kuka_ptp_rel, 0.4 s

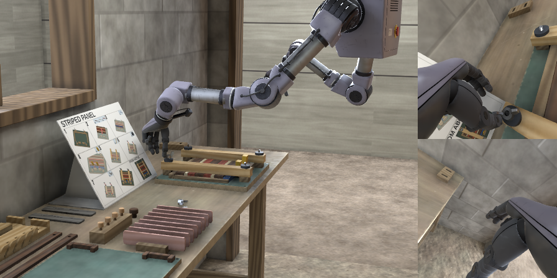R joints 6 20 122 17 -90 10, 480 -339 237, 0 0 -100, 100 0 0, 96, tips 15 -12 123, 26 105 124, 5 106 125, -16 106 122, -40 102 103. L joints 32 19 60 40 -65 -42, 621 385 97, 0 -1 -100, -88 47 0, 44, tips 16 -14 125, 23 -73 125, 5 -73 125, -11 -40 66, -27 -38 59. Torso joints 582. Base. Camera -557 2257 597, 45 -87 -20, -89 -46 1

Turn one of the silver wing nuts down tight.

R: PTP_REL {A1 -0.19, A2 0.21, A3 0.13, A4 0.13, A5 0.05, A6 0.13}
L: PTP_REL {A1 -5.54, A2 -3.81, A3 9.03, A4 -9.83, A5 1.49, A6 13.85}
L: GRIP(36.7)
L: SET_thumb({thumb_x 0.0, thumb_y -4.7, thumb_z -0.4})
